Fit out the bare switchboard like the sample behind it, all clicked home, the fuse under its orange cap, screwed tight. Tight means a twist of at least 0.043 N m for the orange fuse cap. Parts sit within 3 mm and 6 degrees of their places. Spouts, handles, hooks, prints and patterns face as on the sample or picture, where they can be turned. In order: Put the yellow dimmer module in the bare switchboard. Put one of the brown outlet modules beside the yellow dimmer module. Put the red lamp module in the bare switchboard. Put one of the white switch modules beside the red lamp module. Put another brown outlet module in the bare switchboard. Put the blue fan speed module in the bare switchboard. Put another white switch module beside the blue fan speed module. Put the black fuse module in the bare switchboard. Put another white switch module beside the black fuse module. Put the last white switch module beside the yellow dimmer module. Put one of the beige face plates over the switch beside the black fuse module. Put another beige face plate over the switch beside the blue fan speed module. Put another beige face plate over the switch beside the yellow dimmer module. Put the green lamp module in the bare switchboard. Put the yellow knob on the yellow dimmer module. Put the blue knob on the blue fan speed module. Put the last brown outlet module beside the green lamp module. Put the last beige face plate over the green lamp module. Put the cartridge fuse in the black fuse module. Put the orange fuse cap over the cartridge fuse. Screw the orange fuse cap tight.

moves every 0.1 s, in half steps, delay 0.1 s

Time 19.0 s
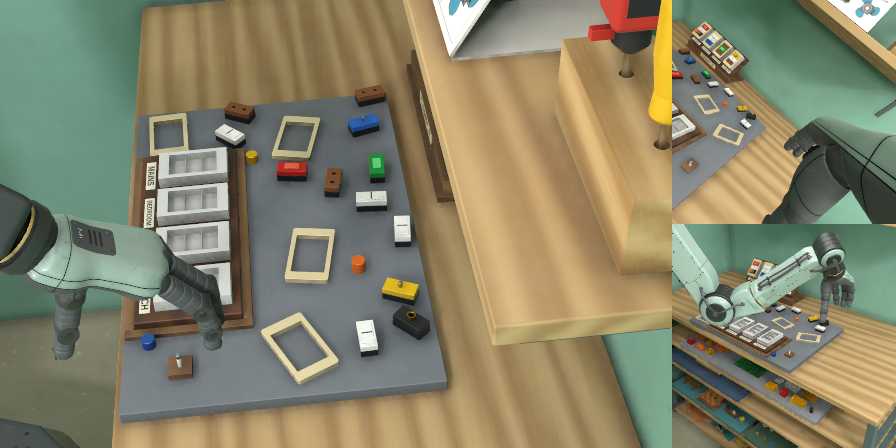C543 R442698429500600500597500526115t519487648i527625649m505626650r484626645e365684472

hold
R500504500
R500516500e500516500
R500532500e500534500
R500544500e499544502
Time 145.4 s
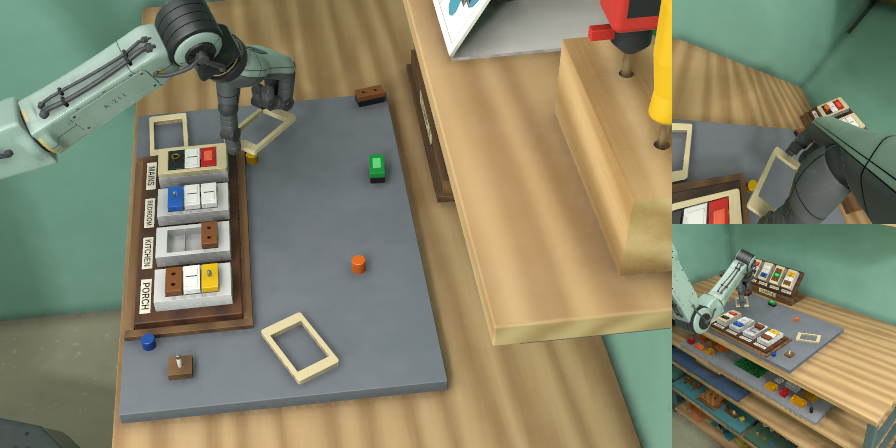C543 R460744567501600500563500577064t520502649i519616651m508554577r487551567e369714519

R450502439499554502500
R450502439499554502500
R450502439497554501500
R448504438497554501500
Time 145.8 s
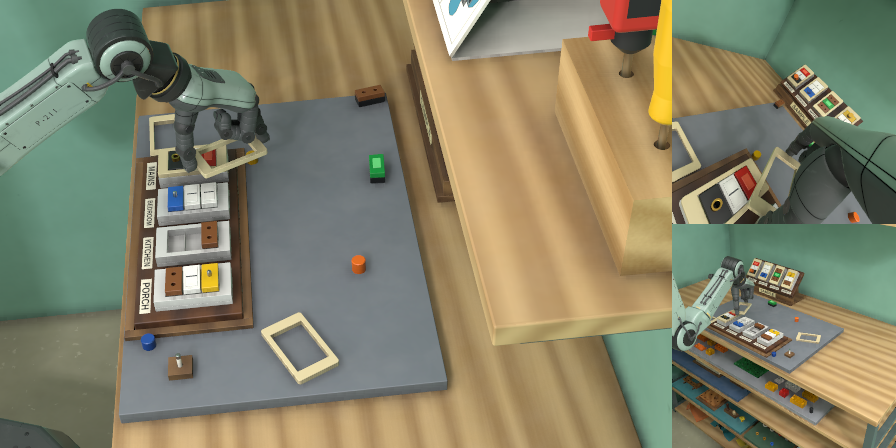C543 R449744554500600501589499545064t520502649i519616651m508554577r487551567e350720514

R451508441498552499500
R462518454498540499500
R475526469497528501500
R489518485
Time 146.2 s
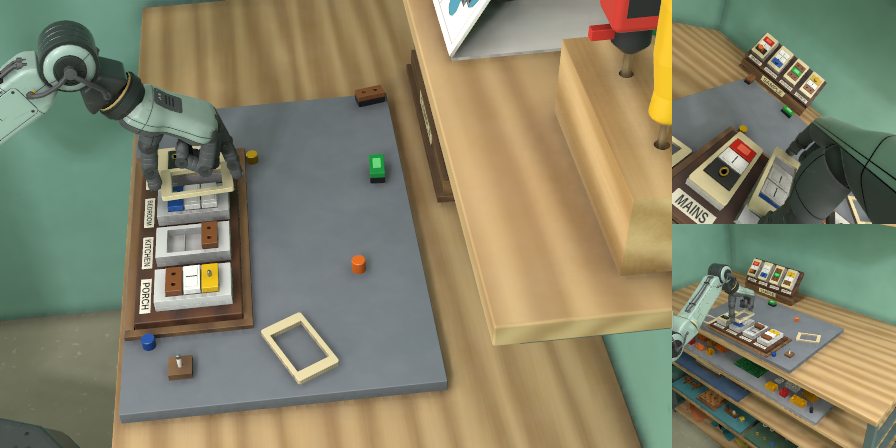C543 R439747543501600501599499513064t520502649i519616651m508554577r487551567e334721510

R497506497499504502500
hold
R500500500
R498502499498500499500
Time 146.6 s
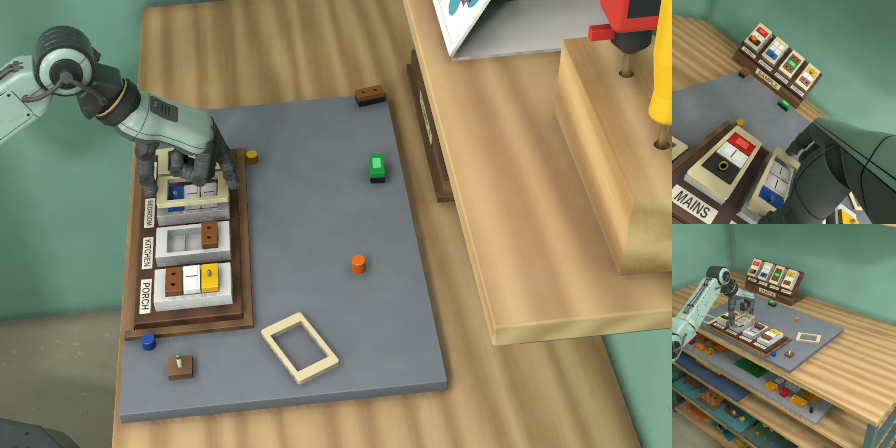C543 R438748542500600500600500508064t520502649i519616651m508554577r487551567e332721509

R498502499494500500500
R497504501494498500500
R497506501496498500500
R498510499
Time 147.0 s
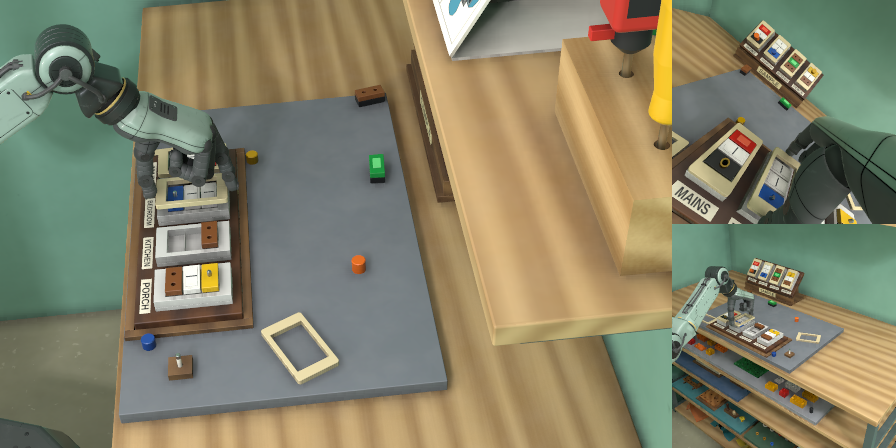C543 R438749541500600497600500509064t520502649i519616651m508554577r487551567e332721509

R500510500
R500510500
R500508500
R500506500t499509501i501489502m500501499r500501500
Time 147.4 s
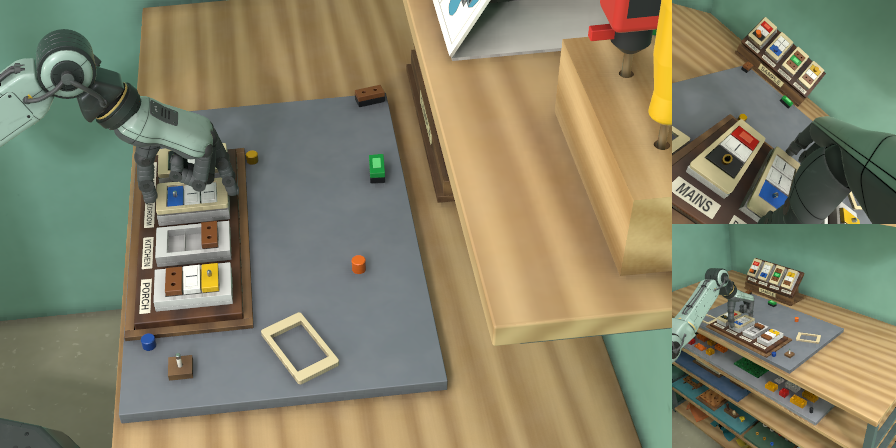C543 R438751541500600496600501509064t520502649i519616651m508554577r487551567e332721509

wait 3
Rt500507500i500493501
Rt500502500i500498500
Rt500499500i500501500
hold
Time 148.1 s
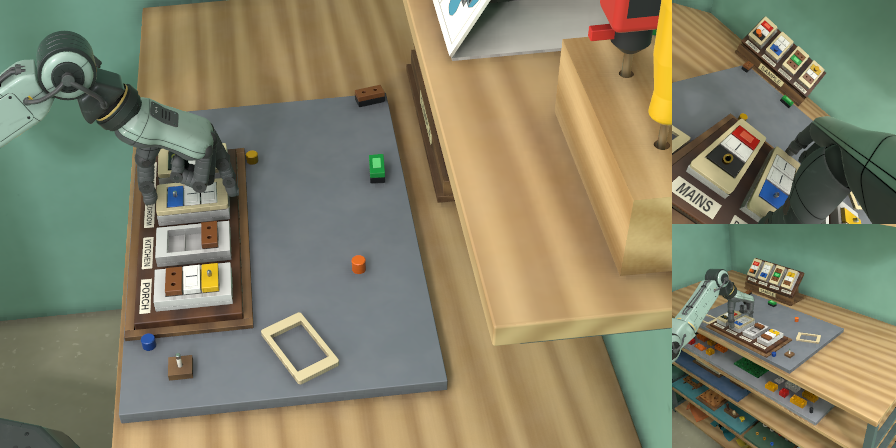C543 R438752541500600496600501509065t519501649i520616651m508555576r487552567e331721509

Rt500499500i500501500
Rt500499500
Rt500498500i500501499
Ri500501500
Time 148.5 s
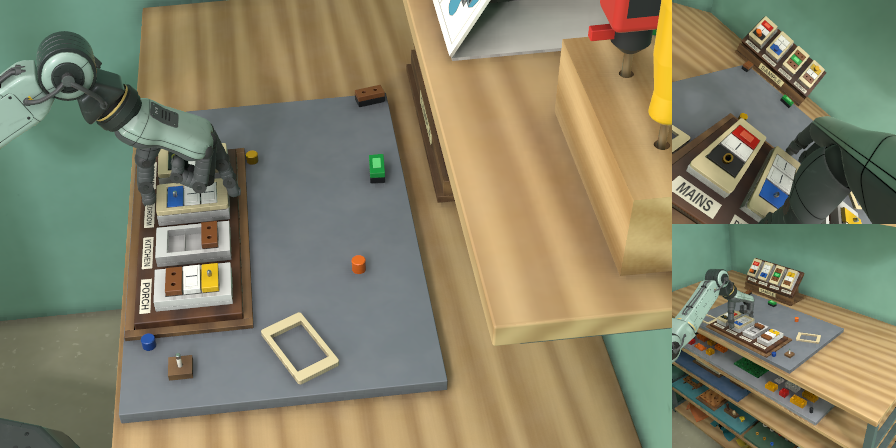C543 R438752541500600496600501509068t519499649i520618650m508555576r487552567e331721508

hold
Rt500497500i500501500m500499504r500499503
R500498500t500496500m500498508r500499506
R500490500t500496500m500498509r500499506
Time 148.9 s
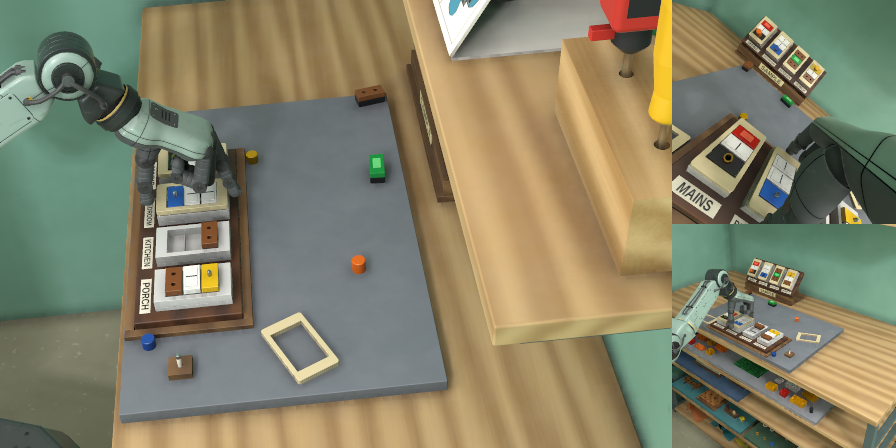C543 R438752541500600496600501509071t519496649i520619650m508554578r487551569e331721508

R502484501t500502500m500499510r500498510
R504484501t500507500i499498500m500500507
R506486500503500499500t500510500i499495500
Rt500510500i500493499
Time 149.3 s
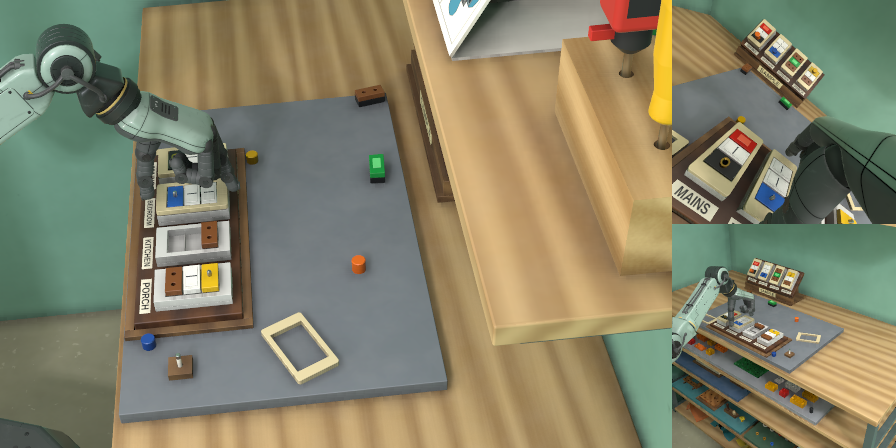C543 R438749542500600496600500509066t519499649i520615651m508552589r487549579e332721509

R503498499t500510500
R500500500502500501500t500510500
R500502500t500510500i500497499
Rt500508500i500493500
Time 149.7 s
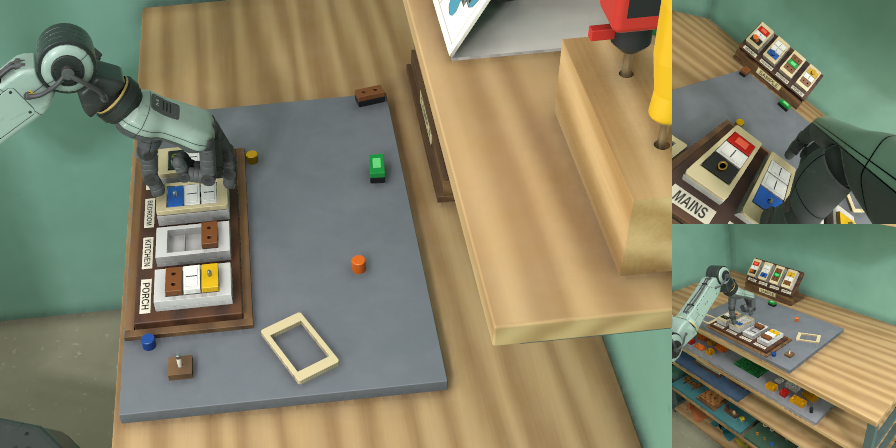C543 R439748542500600498600500509051t519511649i520609650m508552590r487549580e333721509

R500500500502500501500t500502500i500490500
R500500500t500502500i500489500
Rt500500499i500499500
R501502498503500499500t500506499i500497500m500500498r500500498
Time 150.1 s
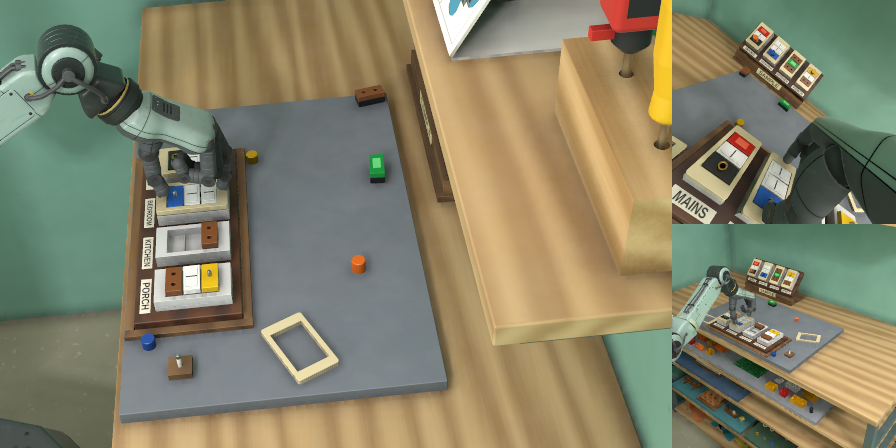C543 R439748542500600499600500509040t519516649i520598650m508552590r487549580e333721509

Rt500500499i500498500m500500501r500499500
Rt500501500i500497500m500500501
Rt500504500i500493500m500500499r500500499
Rt500499501i500499500m500500499r500501500
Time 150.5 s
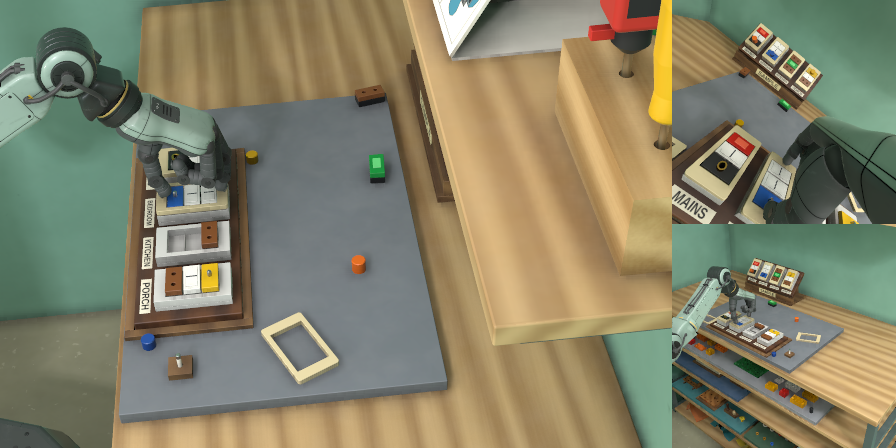C543 R439748541500600500600500509037t519518648i520596650m508552590r487548580e332721509

R499502502t500503500i500496499r500501499
R500504500t500497500i500501500m500500501r500500501
R498508499i500501500
R498514499
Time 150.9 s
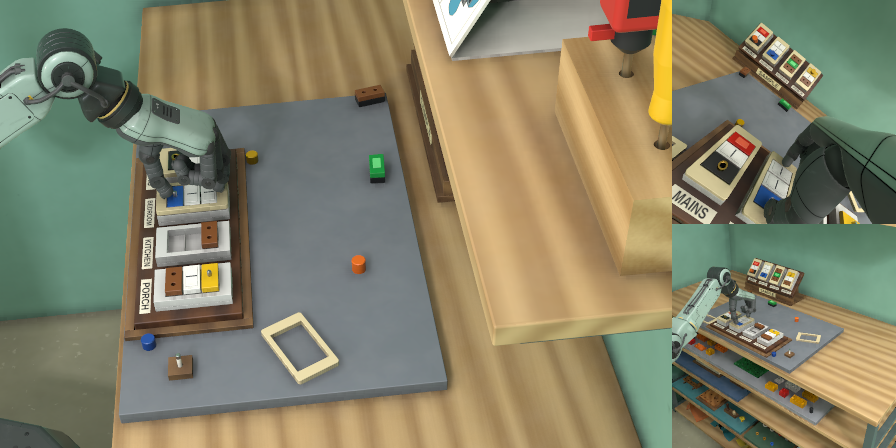C543 R439749541500600500600500509034t519520648i520593650m508552589r487549579e332721509

R500522500
R500530500i499503500
R498536499t500497501
R498540499
